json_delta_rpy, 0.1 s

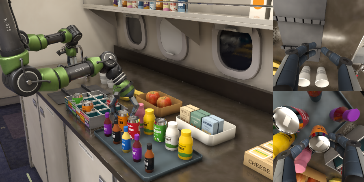R 520 -265 78, 0 0 -100, -59 81 0, 46, tips 0 -31 145, 12 32 147, -12 31 146. L 637 373 127, 0 0 -100, 16 99 0, 12, tips 0 15 145, 12 -14 147, -12 -14 146. Base. Camera -192 -1174 579, 62 72 -32, 76 -65 -1

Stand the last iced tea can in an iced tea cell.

{"right": {"position": {"x": 0.3, "y": -0.3, "z": 4.5}, "grip": 0.24, "middle": {"middle_x": 0.0, "middle_y": -1.2, "middle_z": -0.2}}, "left": {"grip": 0.10}}
